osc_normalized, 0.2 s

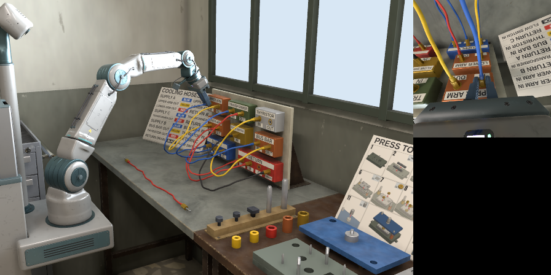R 722 187 266, 51 0 -86, 0 100 0, 15. Base. Camera -267 -1459 611, 50 83 -25, 86 -51 0

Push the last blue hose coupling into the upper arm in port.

[0.024, -0.002, 0.000, 0.000, 0.000, 0.000, 1.00, -0.003, 0.000, 0.001]
